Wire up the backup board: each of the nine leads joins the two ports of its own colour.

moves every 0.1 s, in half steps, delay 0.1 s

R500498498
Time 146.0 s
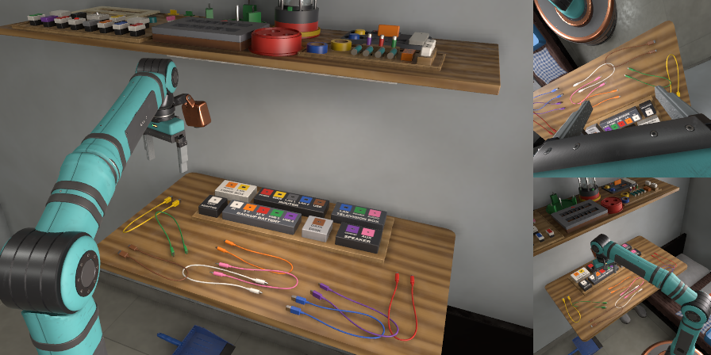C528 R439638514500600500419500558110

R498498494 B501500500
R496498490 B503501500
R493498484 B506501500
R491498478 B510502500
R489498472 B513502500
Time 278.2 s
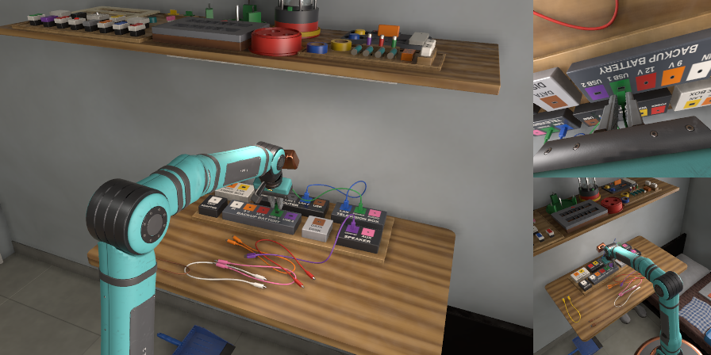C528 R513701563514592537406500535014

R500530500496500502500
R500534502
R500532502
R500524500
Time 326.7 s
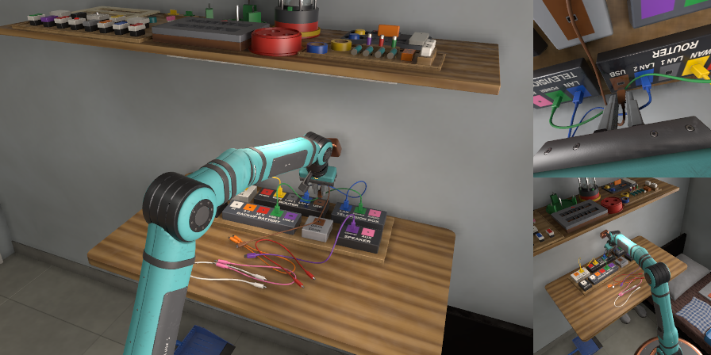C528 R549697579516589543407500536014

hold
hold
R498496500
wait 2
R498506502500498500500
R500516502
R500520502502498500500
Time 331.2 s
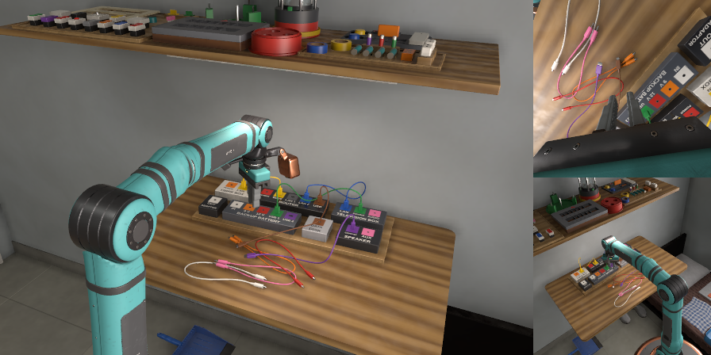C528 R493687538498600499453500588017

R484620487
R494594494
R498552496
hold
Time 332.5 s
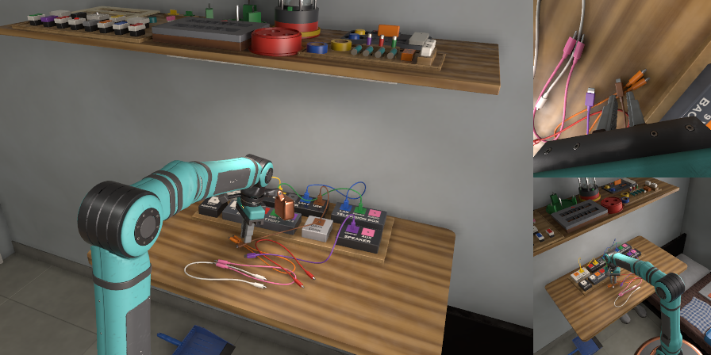C528 R488714535486599493459500591017

R498506498
hold
R500498498500500500482
hold
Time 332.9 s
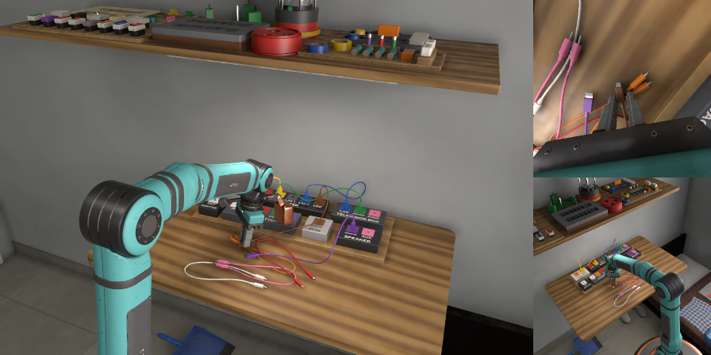C528 R487717534484599493460500591017

hold
hold
R500496498
R500482498
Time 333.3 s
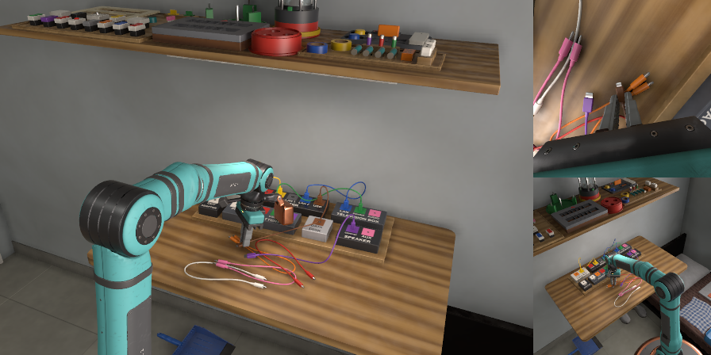C528 R487717534484599493460500591011

R500464498
R500452498
R500452498
R500466498
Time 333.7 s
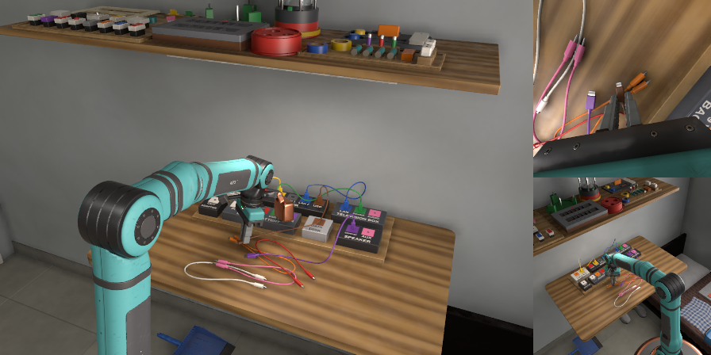C528 R487712534484599493460500591011

hold
hold
hold
hold
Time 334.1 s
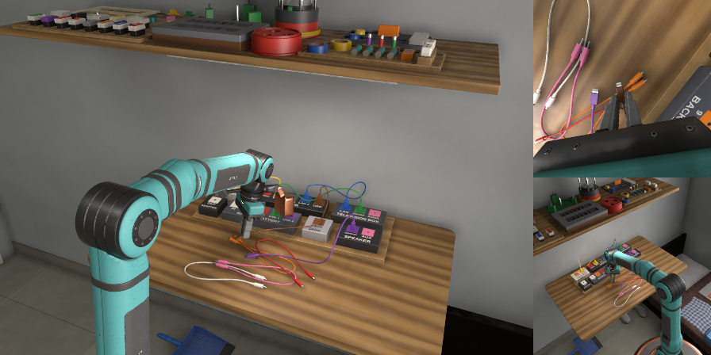C528 R487709534484599493460500591011

R502484500502514496506
R504470500504530492500
R508456500504556486500
R512452500503576482500
R516456501501590478500
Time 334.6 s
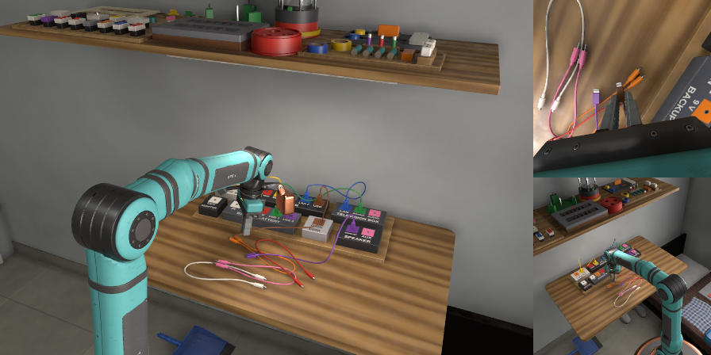C528 R488705534488599497478500598012

R518464501499596478500
R518474501497600478500
R518482499493600480500
R516486499493592484500
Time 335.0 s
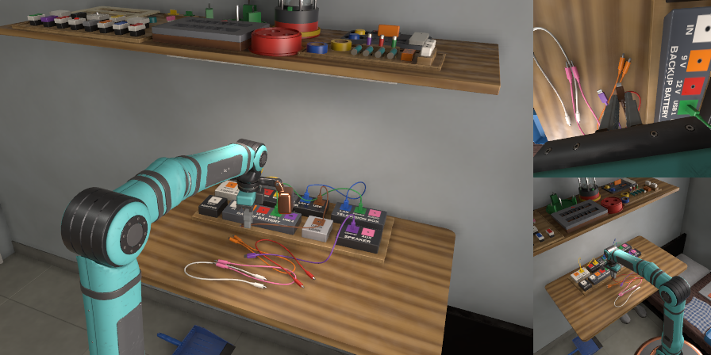C528 R491699535500600500532500595012

R514490500492580486500
R510494500494562490500
R508496500494548494500
R506496498494540494500
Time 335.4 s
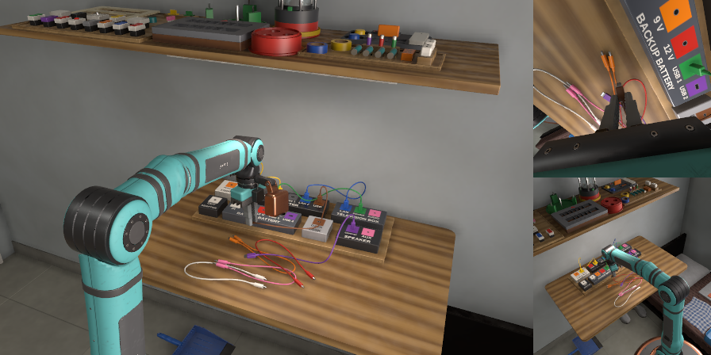C528 R494698535507600494570500571012

R508496498494544496500
R510498500490560494500
R514502502486578494500
R518506507480592493500
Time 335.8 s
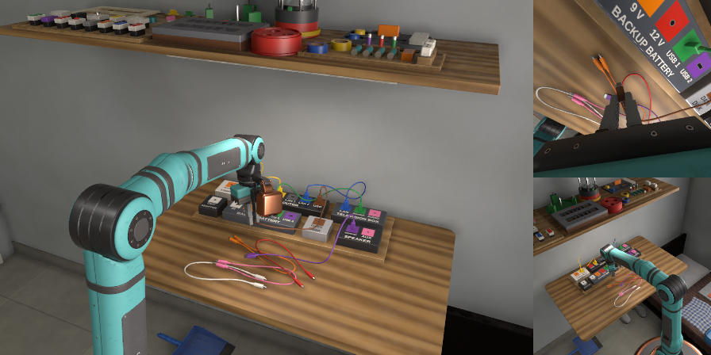C528 R495698535507599489584500554012

R518512511476596495500
R519520521474590497500
R519532529472580501500
R515538533474554501500
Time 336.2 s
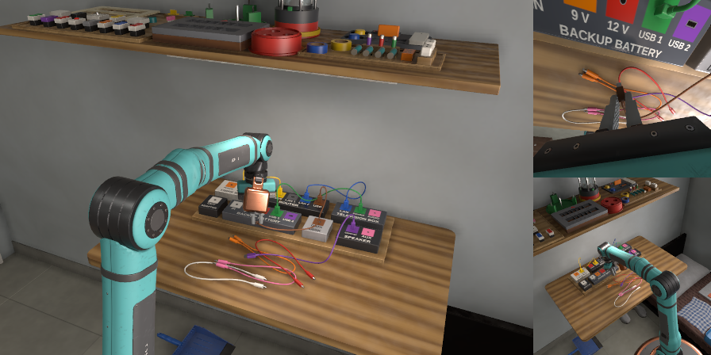C528 R498700538499596473600500498012

R513538532478532503500
R507526520
R502512508
hold
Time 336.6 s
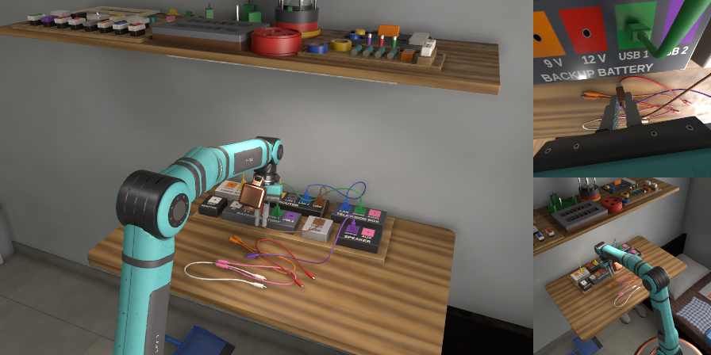C528 R500706543492593463598500479012

hold
hold
R502498510500500500508
R505496520
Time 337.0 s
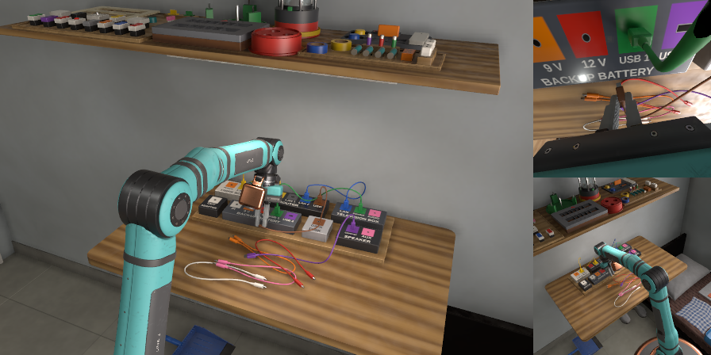C528 R500706543492592463598500479012

R507492528
R505490526
R505484520
R505484520
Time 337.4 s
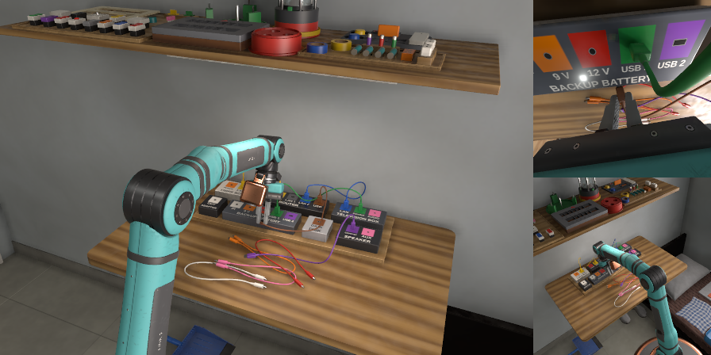C528 R501706547492592462598500479012

R505484524502500500508
R505486526
R502486514
R500484498
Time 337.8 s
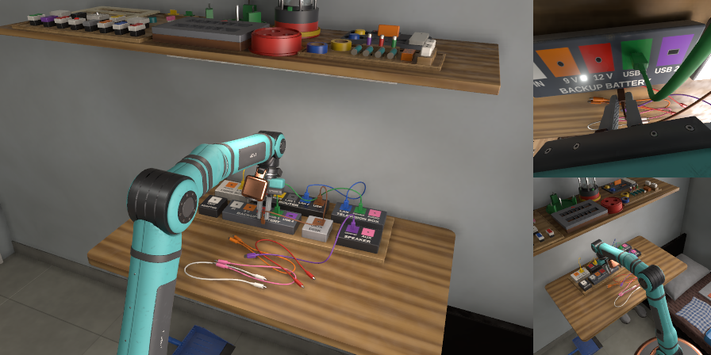C528 R502703551492592462598500479013

R498472488
R498460488
R500464494
hold
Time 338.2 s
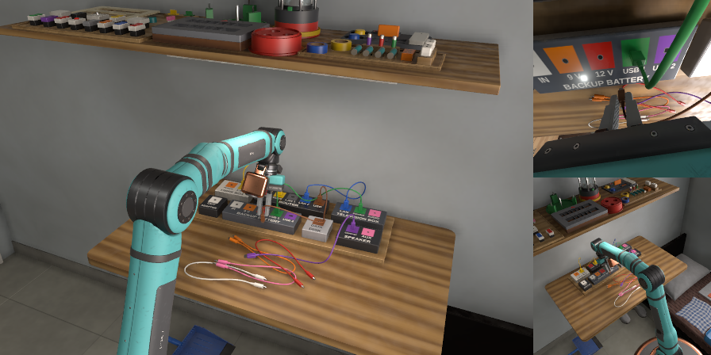C528 R501699550492593463598500479012

hold
hold
hold
R502492496502482500490
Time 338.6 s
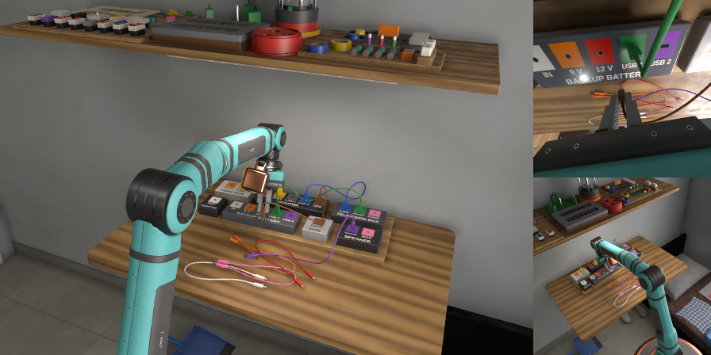C528 R502698550492592463598500479012

R504486496506462500500
R506476496508432500500
R508472496512414500500
R510468496512400500500
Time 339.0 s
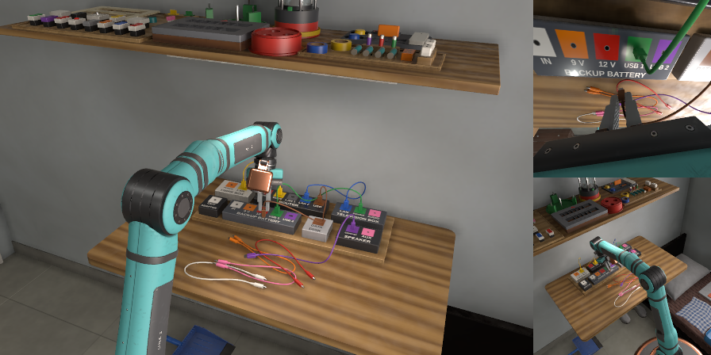C528 R502696550500594465600501502011

R514468496514396502500
R514466496512394504500
R516468495510394506500
R520468497508394508500
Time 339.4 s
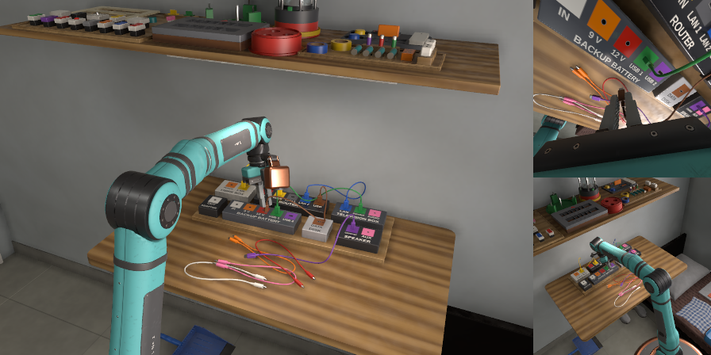C528 R504691549516596476582500558011

R522470497508394508500
R526472499506394508500
R530472499504394506500
R536474499502394504500
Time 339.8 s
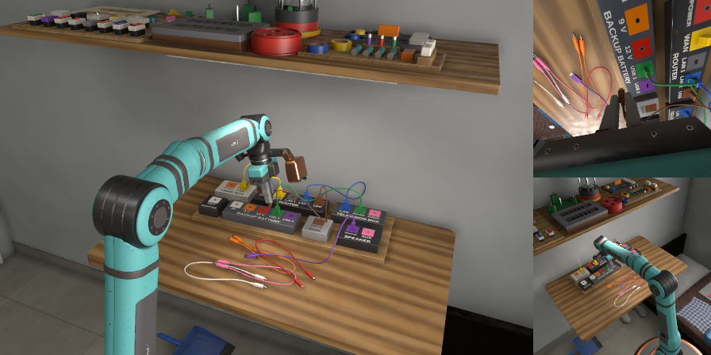C528 R508686549521597492534500594011

R544478500502394502500
R556484500502394496500
R570490502504394490500
R584498501508396486500
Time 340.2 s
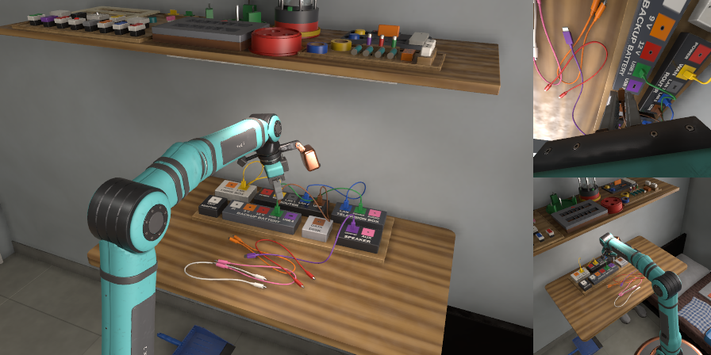C528 R516683550521598506474500597011

R594502499511396484500
R600506499515398483500
R602512496518402485500
R594532497516418487500
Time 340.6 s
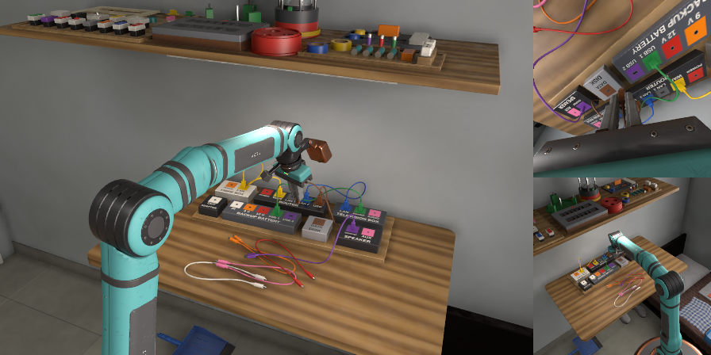C528 R531684550520595524424500566011

R582554497514438492500
R560564500508464496500
R540562501504482498500
R520542499
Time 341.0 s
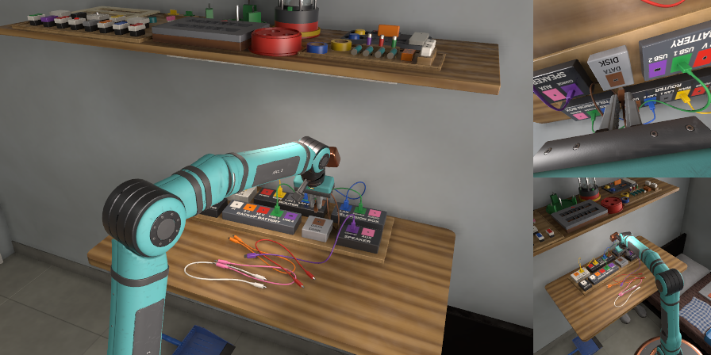C528 R544693550514592537407500536011

hold
hold
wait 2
R500508502
R502518502502500500500
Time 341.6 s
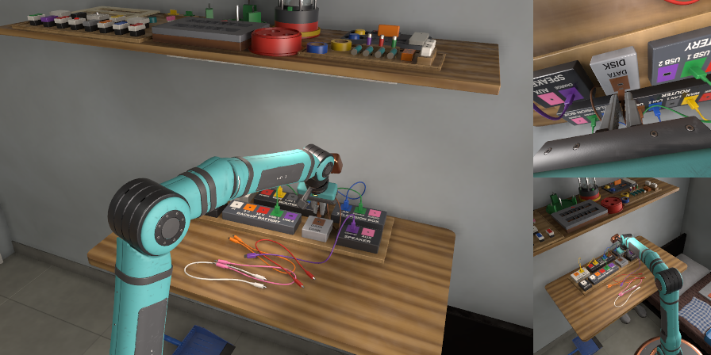C528 R546697550514592537406500535011

R502522502
R502520500
R500516500
R498518500498500500500
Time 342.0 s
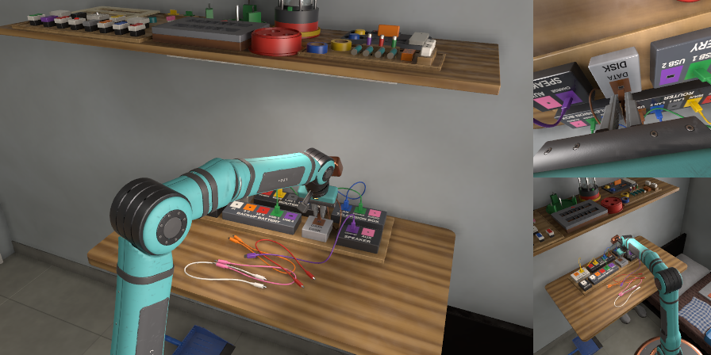C528 R546700551514592538406500535011

R498526502496500500500
R500534502494500502500
R500530502
hold
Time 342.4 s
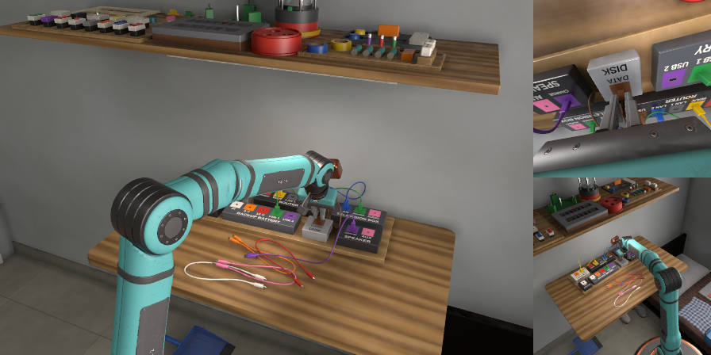C528 R546702551514592537406500535012

R500510500498500500500
R498498498500500500500
R498494498
hold
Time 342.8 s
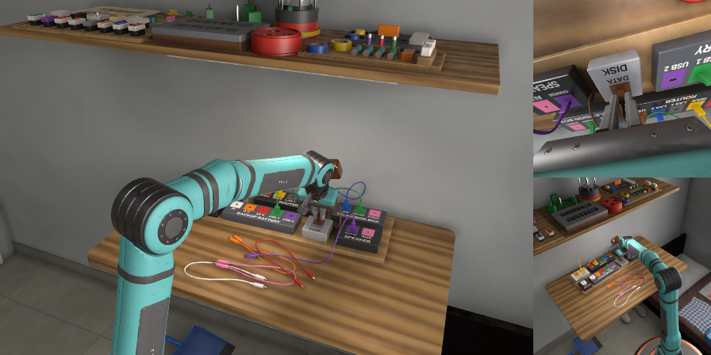C528 R546702551514592537406500535011

hold
R498494498502500500510
R498494498502500500509
hold
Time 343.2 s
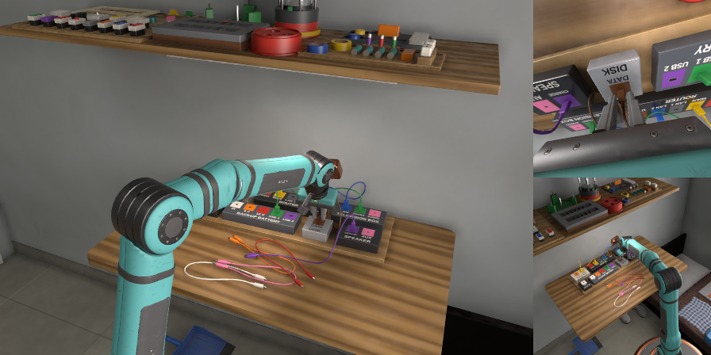C528 R546702551514592537406500535021

hold
R500494498
R498476492
R493452484498500500500
R491414478492500502500
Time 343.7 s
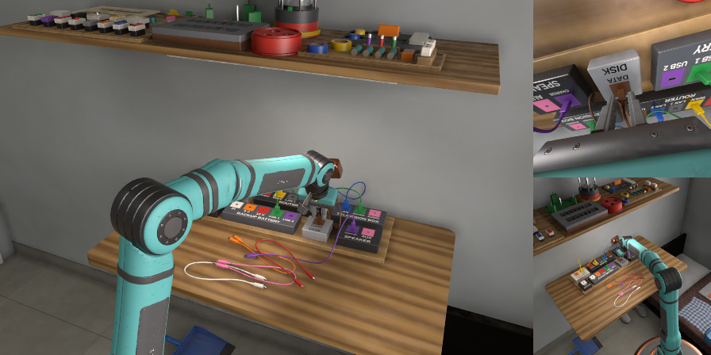C528 R546701550514592537406500535020

R489386474486500504500
R489362474480500507500
R489354470474498509505
R487362464470492511500
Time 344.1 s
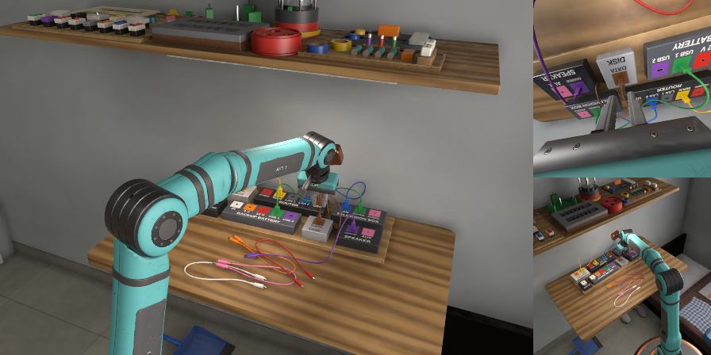C528 R544682546511595530406500535020

R485384459466486511500
R485422461470482509500
R487458464476480507500
R489486466480478505500
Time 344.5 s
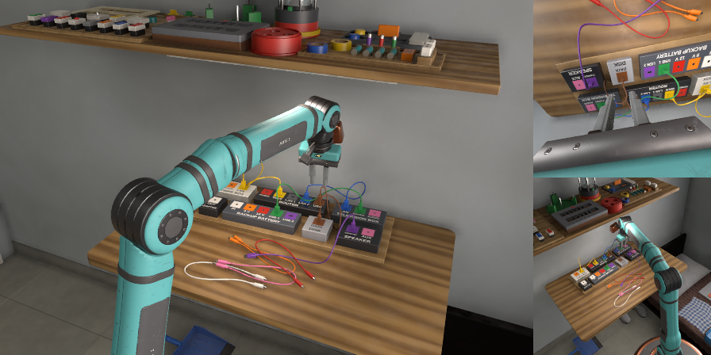C528 R543665541505599516404500529025

R489502460482474505500
R482520443482462503500
R475534427484450503500
R475540425488448500500
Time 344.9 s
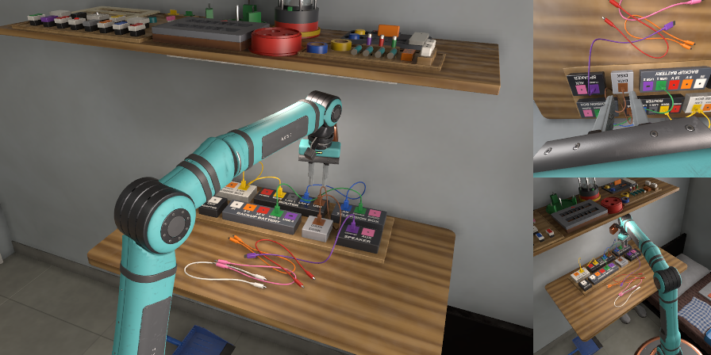C528 R540666533501600504401500511025

R480538435494456500500
R486532454496468500500
R489526464498476500500
R487534460498472500500
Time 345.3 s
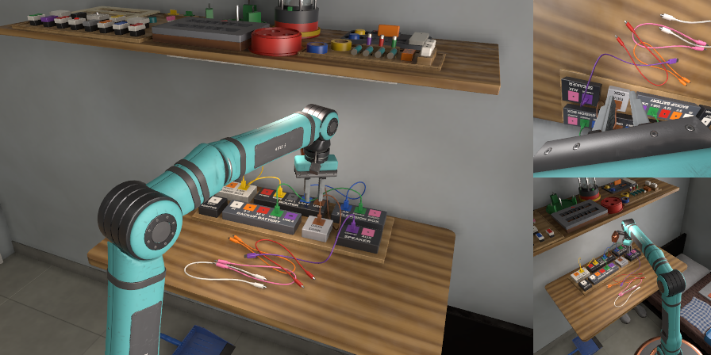C528 R537671524500600501401500488025

R482548447498464500500
R478566433496454498500
R478576431494452498500
R482568445494462496500
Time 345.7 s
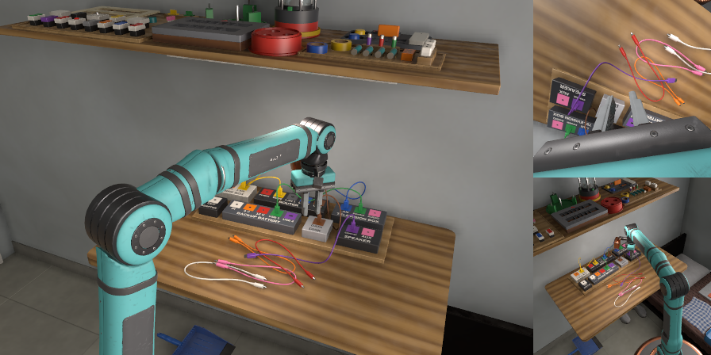C528 R535680515500600499406500466025

R487556462494474496500
R491546474494484496500
R493548480494486496500
R495572478492486496500
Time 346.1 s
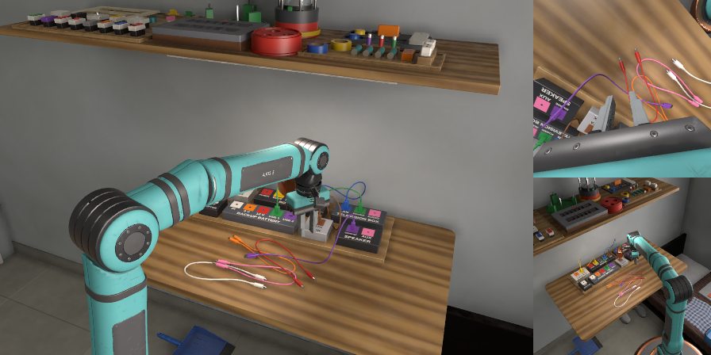C528 R532691508503600495412500452025

R495594476492486496500
R497596478494490496500
R499578484
R500546492
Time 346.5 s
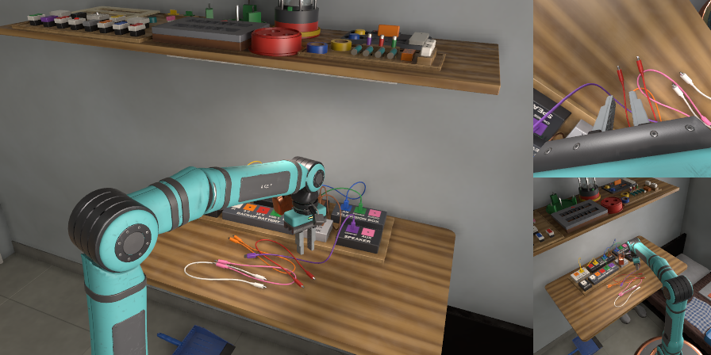C528 R532705505505599492416500446025

hold
hold
R498498498
hold
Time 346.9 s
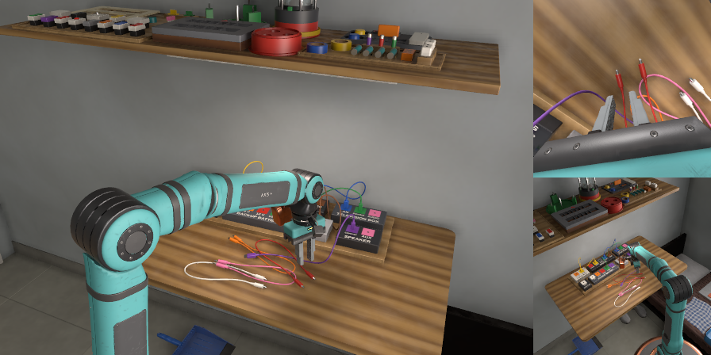C528 R532709504506599492416500445025

hold
R506514488
R513530478500498500500
R515544475
R511546484
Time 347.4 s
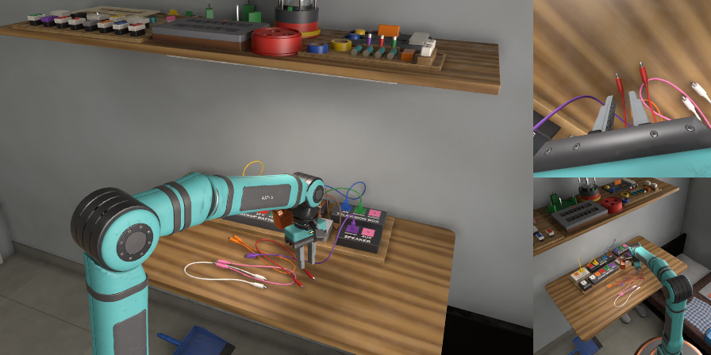C528 R534713502506599492417500445025

R504534492
R500520496
hold
hold
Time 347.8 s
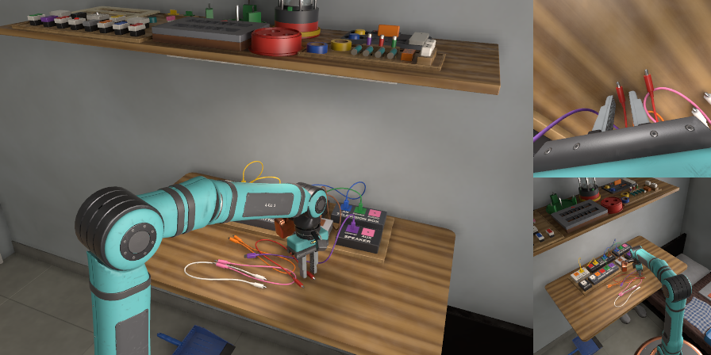C528 R534718501506599492417500445025

hold
R498498500500500500474
hold
hold
hold
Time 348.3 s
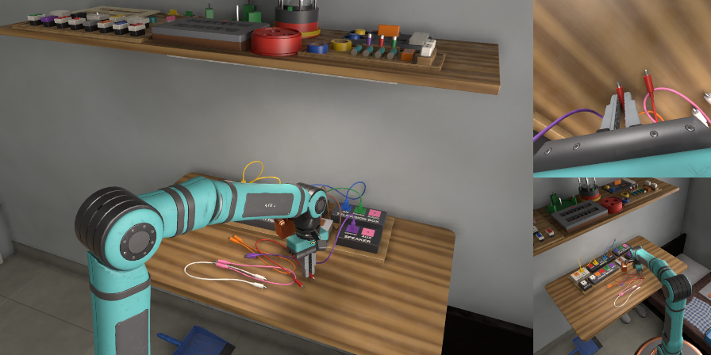C528 R534718501506599491417500445009

R500488498
R500472498
R500456498
R498450498
R498460498
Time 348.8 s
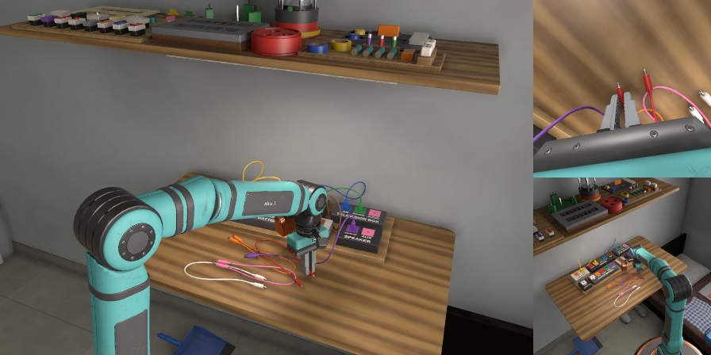C528 R535714501506599492417500445009

R498476498
hold
hold
hold
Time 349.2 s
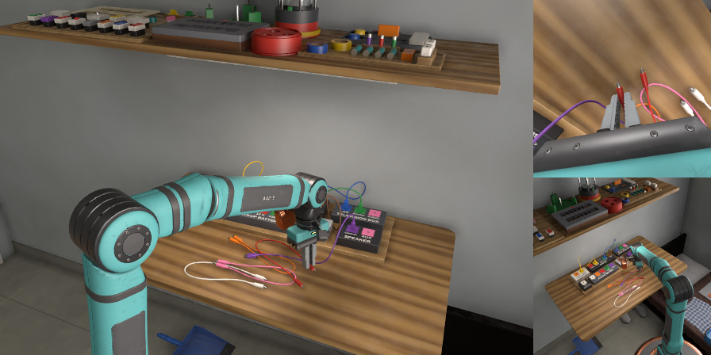C528 R534710501506599492417500445009

R490482508502490502506
R479466519504474504500
R457448535508450506500
R440440548510430510500
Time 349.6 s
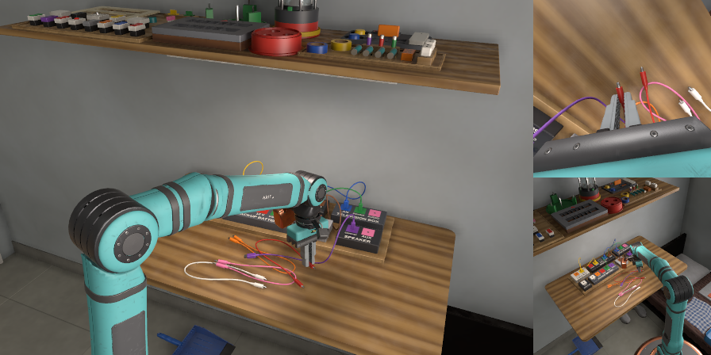C528 R534708502505600493419500441009

R426444559512416514500
R418454567511406518500
R414474569509402520500
R414486571505400520500
